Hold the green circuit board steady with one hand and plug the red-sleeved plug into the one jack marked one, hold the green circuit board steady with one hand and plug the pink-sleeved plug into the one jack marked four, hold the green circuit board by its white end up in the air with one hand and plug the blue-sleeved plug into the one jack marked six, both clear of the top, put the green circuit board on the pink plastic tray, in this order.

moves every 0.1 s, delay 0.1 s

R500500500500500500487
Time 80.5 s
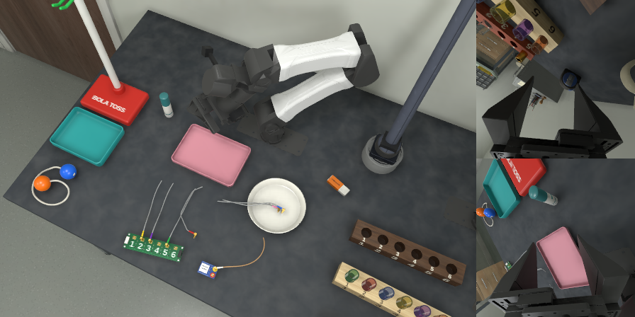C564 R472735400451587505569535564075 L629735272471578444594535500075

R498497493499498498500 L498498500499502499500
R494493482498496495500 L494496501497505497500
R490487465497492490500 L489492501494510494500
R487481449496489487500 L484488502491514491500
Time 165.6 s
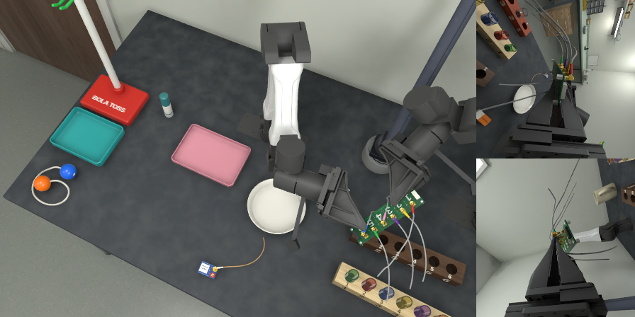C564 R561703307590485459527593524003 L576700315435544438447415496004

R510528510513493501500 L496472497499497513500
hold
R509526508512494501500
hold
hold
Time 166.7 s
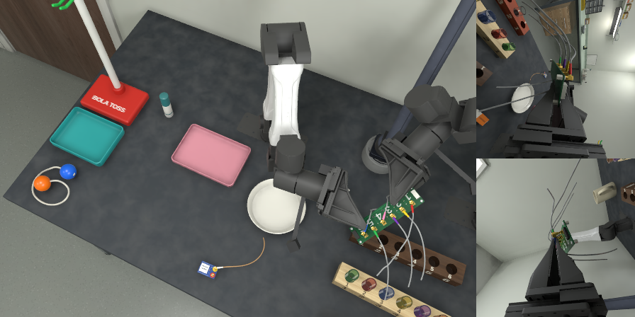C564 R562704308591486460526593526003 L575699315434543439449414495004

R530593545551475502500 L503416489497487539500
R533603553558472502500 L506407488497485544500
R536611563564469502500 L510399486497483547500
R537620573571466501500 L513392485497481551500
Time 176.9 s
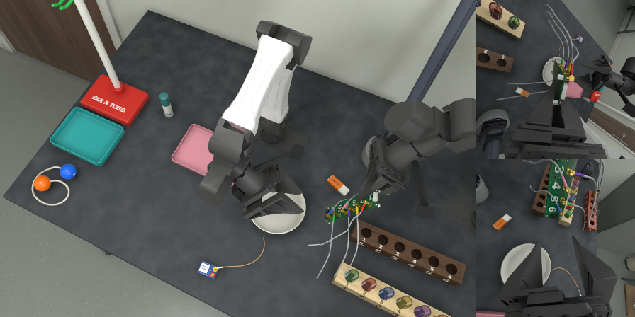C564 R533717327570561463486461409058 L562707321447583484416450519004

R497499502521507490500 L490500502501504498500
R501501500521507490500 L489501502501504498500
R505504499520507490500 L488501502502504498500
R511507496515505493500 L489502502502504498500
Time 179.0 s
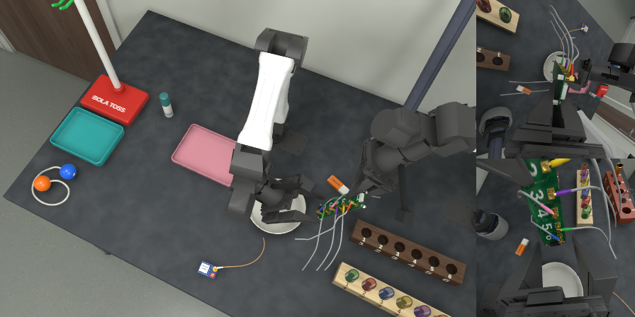C564 R545726325578558477470502404058 L558710322451587492414454523004

hold
hold
R502498501499500499460
R502498501499500499460
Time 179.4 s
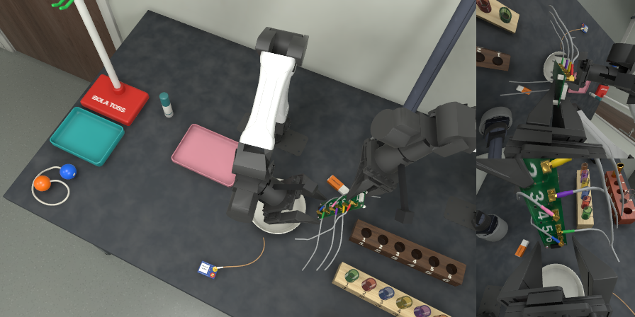C564 R546726325578558477470502405058 L558710322451587492414454523004

R502498501499500499460
R502498501499499499490
R502498501499499499490
R502498501499500499490
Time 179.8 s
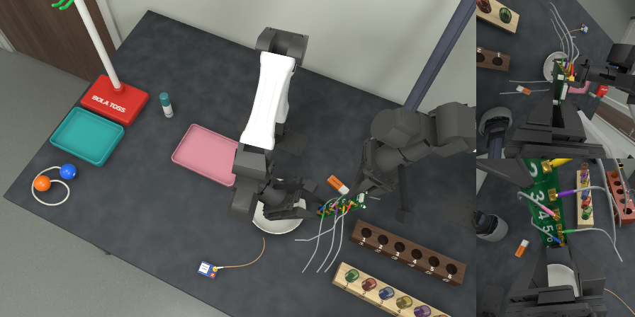C564 R546726325578558477470502405039 L558709322451587492414454523004

hold
hold
L495498500
hold
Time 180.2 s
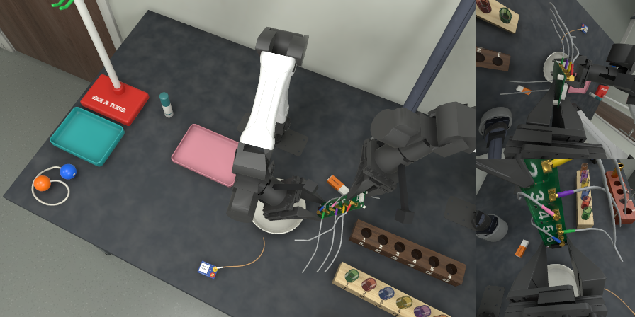C564 R546726325578558477470502405039 L558709322451587492414454523004

hold
hold
hold
hold
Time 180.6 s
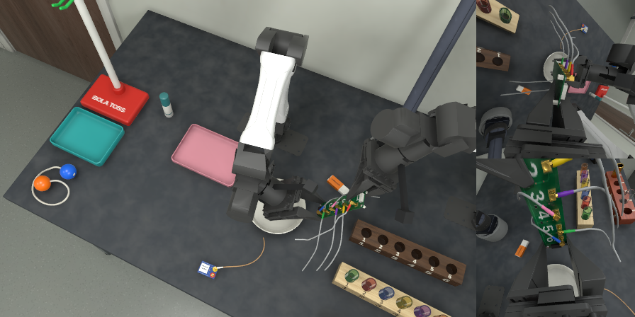C564 R546726325578558477470502405039 L558709322451587492414454523004

hold
hold
hold
L495498500500501500522
hold
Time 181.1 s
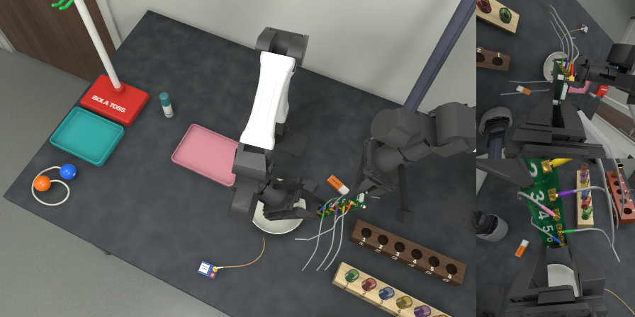C564 R546726325578558477470502405039 L558709322451587492414454523004

hold
hold
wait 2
L505487501500500501500
L511474502
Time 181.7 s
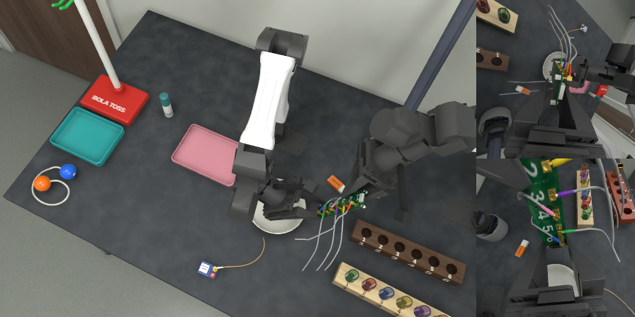C564 R546726325578558477470502405039 L557709322451587492414454524026

L518463502
R500498502499500500500 L521457503500500503500
R493498509499500504500 L524454504
R484498518500501509500 L524456504
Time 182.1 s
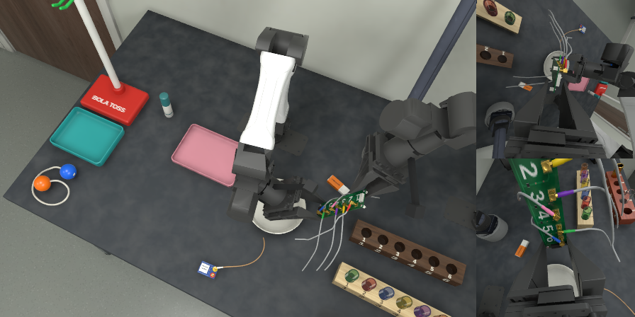C564 R546726325578558476470502405039 L561701323451587492414454524026

R470497529500502515500 L518468503
R459496536499503519500
R452496541499503522500
R450495543499503523500
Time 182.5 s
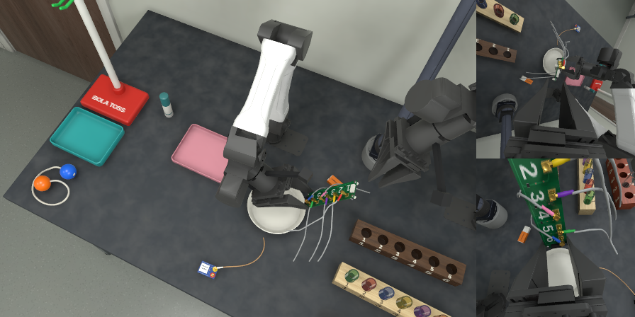C564 R537727333568570476468499405039 L567691324450586492415453524026

R450496545501504524500
R451498546502504523500
R450502547504504523500
R449505546505504523500
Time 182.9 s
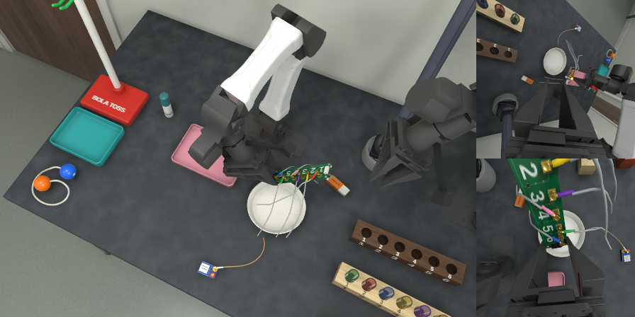C564 R520727348544586475465491407039 L567691324450586492415453524026

R448509545506504522500
R448511544507504522500
R449516541509504521500
R449520538510503520500
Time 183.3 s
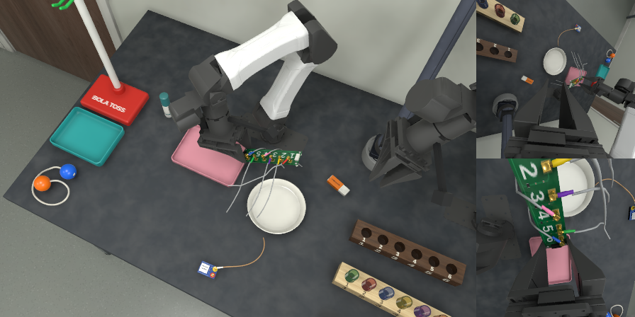C564 R502731363519596481462489408039 L567691324450586492415453524026

R450525533511503518500
R452529529512503515500
R456532524511502511500
R458531518509502508500
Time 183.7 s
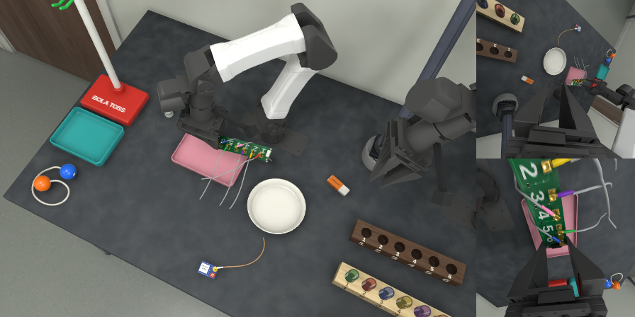C564 R485739375496600493461492408039 L567691324450586492415453524026

R460531513506501505500
R462530509504501503500
R472528507503500502500
R483523506
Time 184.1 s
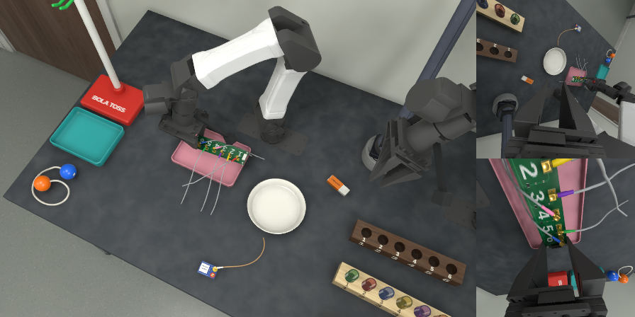C564 R470748380487599502460497408039 L567691324450586492415453524026

R492515504
R497509503
hold
hold
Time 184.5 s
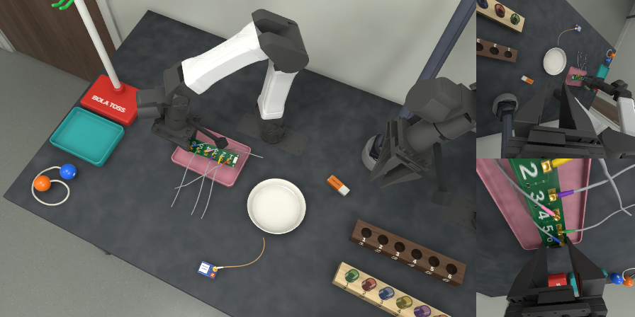C564 R465754381486599503460497408039 L567691324450586492415453524026

R499512503500500499500
R496520503499501498500
R496523503
R497521502
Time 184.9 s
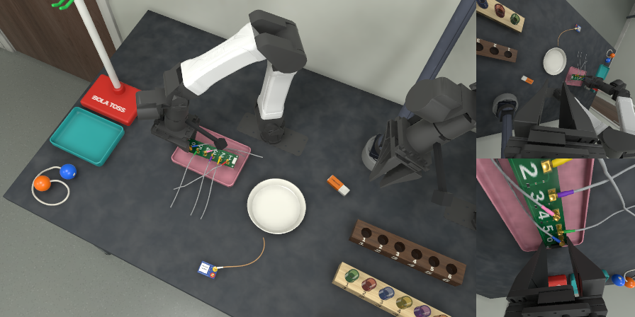C564 R465756382486599503460497409039 L567691324450586492415453524026

R499518501
R500517501
hold
hold
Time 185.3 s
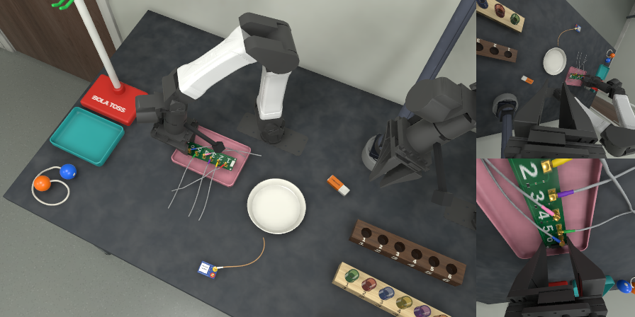C564 R464761382487599503459497409039 L567691324450586492415453524026

R500508501500500500517
R500503501
R500502501
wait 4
R501486501
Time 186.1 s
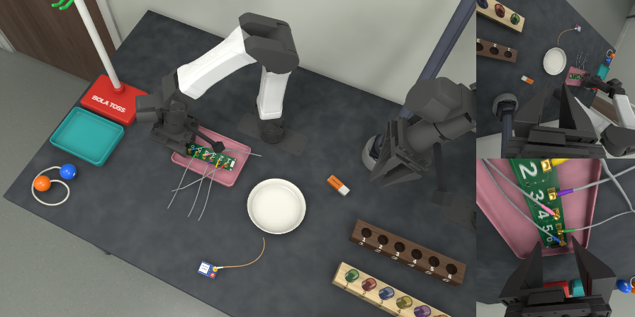C564 R464761382486599503459497409056 L567691324450586492415453524026

R503470501
R503451501500501501500
R501439500499501503500
R501431499
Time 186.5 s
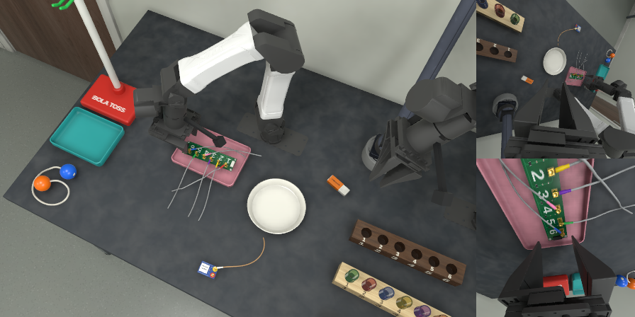C564 R465751382488599503459498409056 L567691324450586492415453524026

R503432499499501503500
R504450499
hold
hold
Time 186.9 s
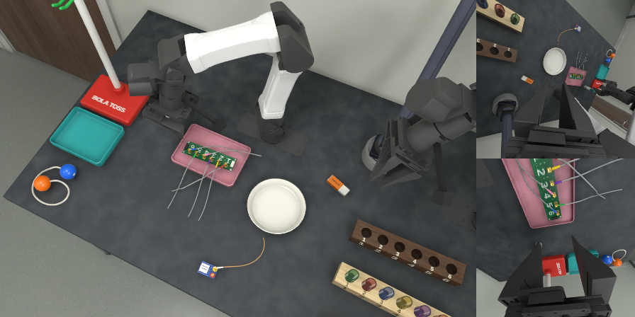C564 R466732382485599503459496409056 L567691324450586492415453524026

hold
hold
hold
hold
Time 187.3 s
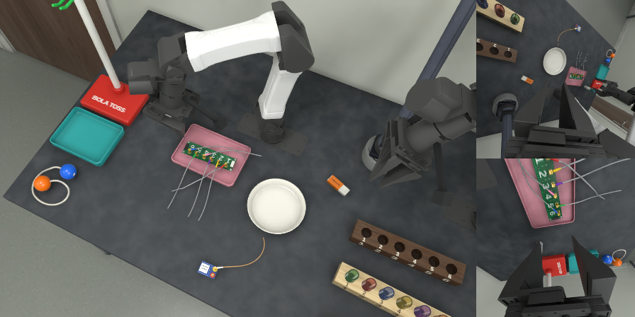C564 R466732382486599503459497409056 L567691324450586492415453524026

hold
hold
hold
hold
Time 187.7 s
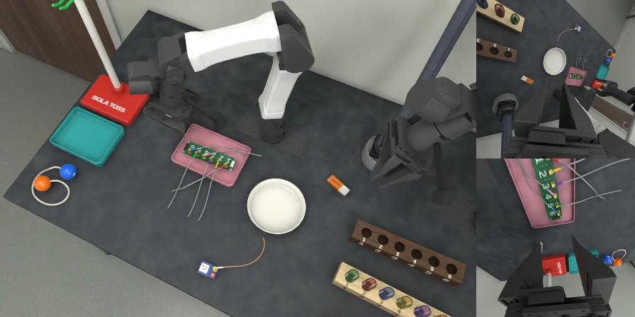C564 R466732382486599503459497409056 L567691324450586492415453524026

done
